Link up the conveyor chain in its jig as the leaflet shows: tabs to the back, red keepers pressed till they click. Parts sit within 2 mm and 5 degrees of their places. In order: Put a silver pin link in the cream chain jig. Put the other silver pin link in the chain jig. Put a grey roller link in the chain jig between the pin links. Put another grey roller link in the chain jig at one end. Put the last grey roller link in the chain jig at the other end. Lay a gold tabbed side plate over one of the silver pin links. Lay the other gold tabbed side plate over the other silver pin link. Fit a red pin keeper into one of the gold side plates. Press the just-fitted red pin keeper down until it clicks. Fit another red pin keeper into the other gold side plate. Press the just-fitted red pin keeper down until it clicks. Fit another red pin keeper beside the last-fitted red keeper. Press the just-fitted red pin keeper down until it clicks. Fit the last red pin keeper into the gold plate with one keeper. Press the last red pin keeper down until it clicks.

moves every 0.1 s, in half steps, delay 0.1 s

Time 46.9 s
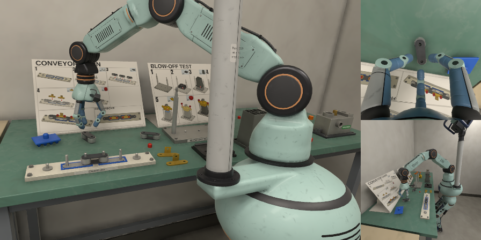C518 R420583475500600499403500477038t500473646i523513646m476513646e491483444

hold
hold
R500500500500500500500
hold
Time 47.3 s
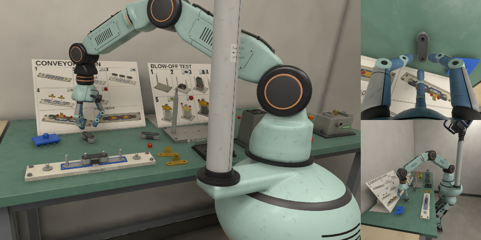C518 R420584477500600500404500473038t500473646i523513646m476513646e491484444

hold
hold
R494512501
R489524504
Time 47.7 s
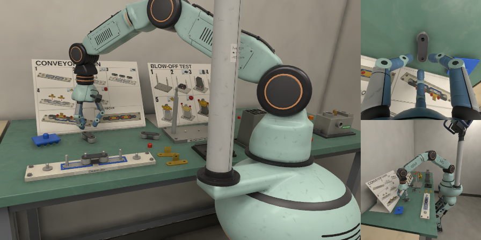C518 R419585477500600500404500473038t500473646i523513646m476513646e490485444

R489536504500502500500
R493540502
R499538502
R499528502
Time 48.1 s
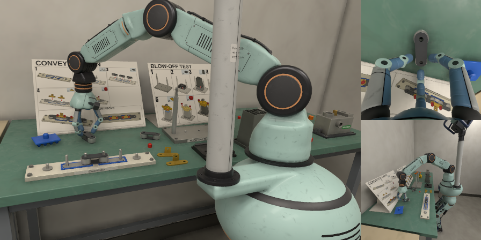C518 R418593478500600500404500473038t500473646i523513646m476513646e488491445

R500518500
hold
hold
hold
hold
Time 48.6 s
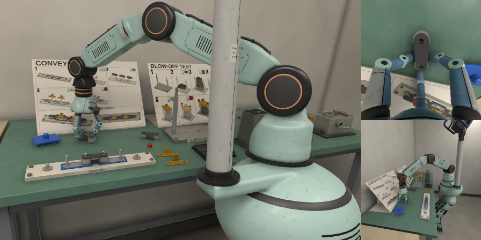C518 R418595478500600500404500473038t500473646i523513646m476513646e488492445

Rt500504500i497498500m504498500
hold
Rt500504500i497498500
Rt500504500i496498500m504498500
Rt500504500m504498500
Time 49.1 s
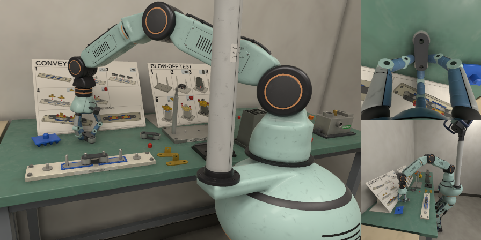C518 R418595478500600500404500473029t500478646i520511646m480511646e488492445

Rt500504500i496498500m504498500
Rt500502500i501501500m504498500
Rt500504498i494497497m505497497
Rt500513494i483490491m516491491
Rt500516492i478487488m520489488
Ri480488489
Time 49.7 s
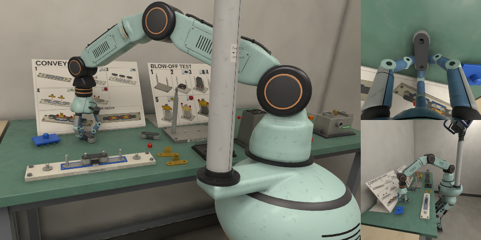C518 R418595478500600500404500473022t500481646i518510646m484509646e488492445

hold
hold
R500482500
R501462496500498500500
R498438473500484500500
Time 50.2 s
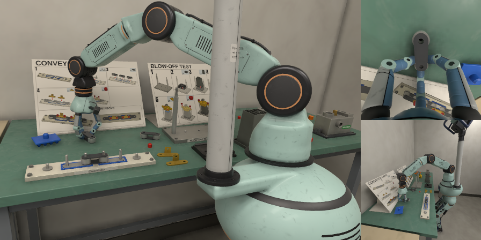C518 R417592478500600500404500473022t500481646i518509646m484509645e488490445

R494422445501468498500
R491424413501450498500t500517491i476488486m521489487
R489440392500438497500t500519490i474487484m523487485
R488454380499434494500t500521489i471486481m525486483
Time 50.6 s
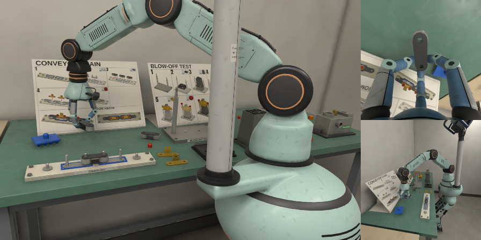C518 R416577463500600501415501447022t500482646i518509646m485509645e491478435

R488468373499430494500
R490490374498430496500
R490508377498432496500
R489522392498438496500
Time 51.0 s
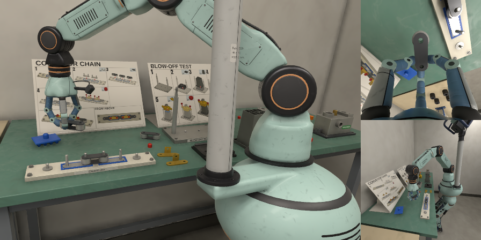C518 R413573436503600501453503412021t500482645i518510646m485509645e489474422

R491528413498450496500
R493522440498464499500
R496514462498478499500
R499506482498488499500
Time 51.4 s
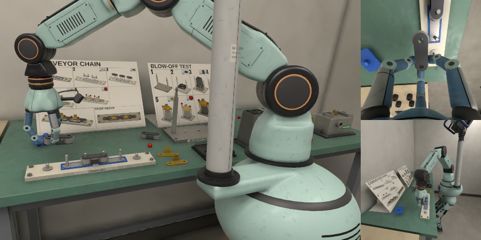C518 R411578419504600502486503401021t500482645i518510646m485509645e486476415

hold
hold
hold
hold
hold
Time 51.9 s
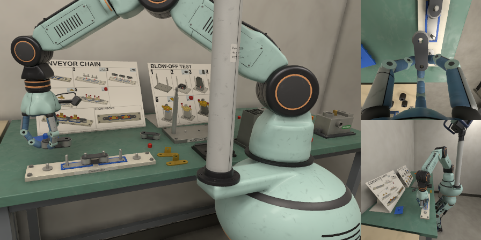C518 R411578418505600501489502401021t500482645i518510646m485509645e486476415

hold
R505500486500504500500
R509502474501506498500
R509504472501506498500
R508506476501504498500
